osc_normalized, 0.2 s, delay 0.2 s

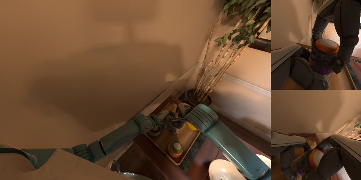R 438 -99 111, 0 -1 -100, 100 7 0, 73, tips 15 2 124, 21 90 126, 3 89 125. L 435 -94 50, 0 -79 -62, -100 1 0, 61, tips 15 -9 124, 21 -85 125, 4 -85 125. Base. Camera 101 25 621, 65 22 -72, 31 -95 0

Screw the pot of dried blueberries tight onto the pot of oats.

[-0.004, 0.001, 0.002, -0.002, 0.001, 0.623, -0.62, 0.000, 0.008, 0.000, 0.000, 0.000, 0.000, 0.000, 0.000, 0.000, 0.000, 0.000, 0.000, 0.000, 0.000, 0.000, 0.05, 0.000, 0.000, 0.000, 0.000, 0.000, 0.000, 0.000, 0.000, 0.000, 0.000, 0.000, 0.000]
